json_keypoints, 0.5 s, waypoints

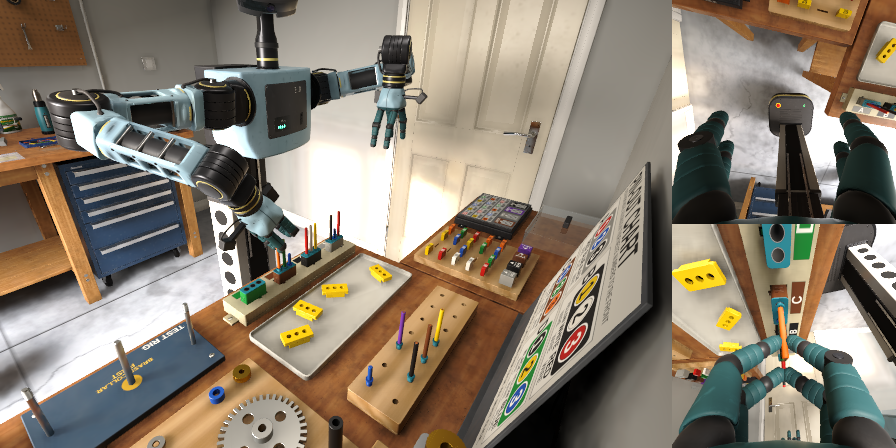R 344 -355 126, 5 58 -81, -98 18 7, 2, tips 19 -9 130, 19 9 132, -19 5 125, -19 -5 126. L 407 68 262, 0 0 -100, 0 -100 0, 112, tips 19 66 131, 19 -66 131, -19 -66 131, -19 66 131. Base. Camera 738 -850 482, -42 78 -46, 88 48 2
{"right": {"points": [337.9, -424.5, 223.5, 354.8, -357.1, 125.0, 333.5, -353.2, 126.5], "thumb": [18.6, -8.8, 130.4], "index": [18.6, 9.1, 131.8], "middle": [-18.6, 5.1, 125.4], "ring": [-18.6, -5.2, 125.5]}, "left": {"points": [407.7, 67.8, 381.5, 407.5, 2.3, 261.4, 407.5, 134.0, 261.7], "thumb": [18.5, 66.1, 131.0], "index": [18.6, -66.1, 131.0], "middle": [-18.6, -66.1, 131.0], "ring": [-18.6, 66.1, 131.0]}, "base": [0.0, 0.0, 0.000]}

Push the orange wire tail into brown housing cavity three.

{"right": {"points": [338.0, -424.5, 223.7, 367.3, -359.5, 124.4, 321.2, -350.9, 127.5], "thumb": [18.6, -19.9, 130.7], "index": [18.6, 20.3, 131.2], "middle": [-18.6, -12.4, 112.4], "ring": [-18.6, 13.0, 112.2]}}
